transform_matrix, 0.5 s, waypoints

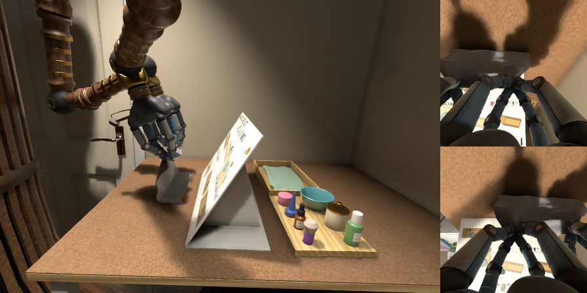R 452 -33 147, 37 -6 -93, 76 59 26, 5, tips 0 -9 178, 14 1 176, -1 16 175, -12 5 178. L 475 109 146, 36 -6 -93, -53 80 -26, 5, tips 0 11 178, 17 0 177, 1 -14 178, -15 0 178. Base. Camera 505 -675 349, 17 95 -27, 99 -17 4
right matrix: -0.534 0.762 0.367 0.452 0.803 0.593 -0.063 -0.033 -0.266 0.261 -0.928 0.147; gripper: 0.005; thumb: 0.000 -0.009 0.178; index: 0.014 0.001 0.176; middle: -0.001 0.016 0.175; ring: -0.012 0.005 0.178
left matrix: -0.764 -0.535 0.361 0.475 -0.591 0.804 -0.060 0.109 -0.258 -0.259 -0.931 0.146; gripper: 0.005; thumb: 0.000 0.011 0.178; index: 0.017 0.000 0.177; middle: 0.001 -0.014 0.178; ring: -0.015 0.000 0.178
base: 0.000 0.000 0.000

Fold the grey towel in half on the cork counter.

right matrix: -0.554 0.784 0.278 0.404 0.808 0.588 -0.048 -0.025 -0.201 0.198 -0.959 0.096; gripper: 0.000; thumb: 0.000 0.017 0.159; index: -0.017 0.000 0.152; middle: 0.000 -0.014 0.153; ring: 0.024 0.000 0.148
left matrix: -0.782 -0.556 0.281 0.428 -0.589 0.807 -0.044 0.118 -0.203 -0.200 -0.959 0.097; gripper: 0.000; thumb: 0.000 -0.014 0.159; index: -0.019 0.000 0.151; middle: 0.000 0.024 0.149; ring: 0.024 0.000 0.149
base: -0.001 0.000 -0.001
